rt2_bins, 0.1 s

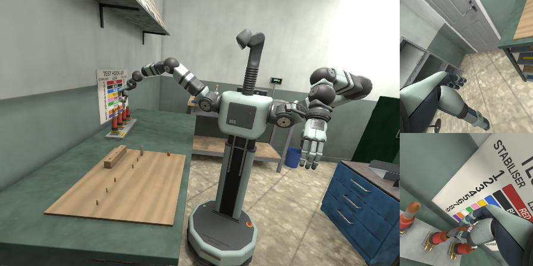R 158 -805 188, 1 -1 -100, 24 -97 2, 8, tips 13 28 105, 20 48 105, 6 50 105, -9 36 47. L 504 265 243, 0 0 -100, -100 0 0, 81, tips 13 10 103, 18 -89 104, 3 -89 105, -11 -90 102. Base. Camera 1077 158 455, -87 -35 -34, -41 91 11

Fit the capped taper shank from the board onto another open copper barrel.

0 128 128 128 127 128 128 255 128 128 128 128 128 128 128 128 128 128 128 128 128 128 128 128 128 128 0 128 128 128 128 128 128 128 128 128 128 128 128 128 128 128
